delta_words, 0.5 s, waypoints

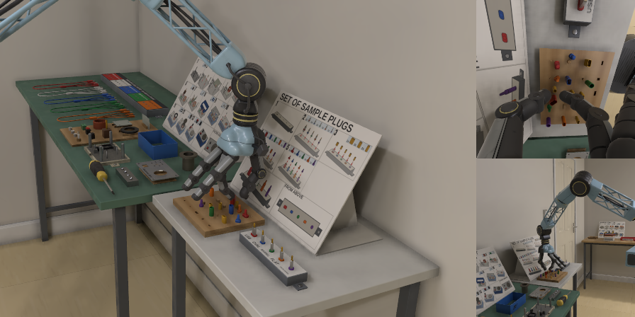R 19 614 1388, -7 100 -3, -89 -8 -46, 14, tips 0 -21 176, 30 124 157, 0 17 178, -30 124 157. Camera 676, 1 36 93, 100 -3 0

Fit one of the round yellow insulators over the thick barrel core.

R down 19 open 1t500500500i500500500m500500500r500500500
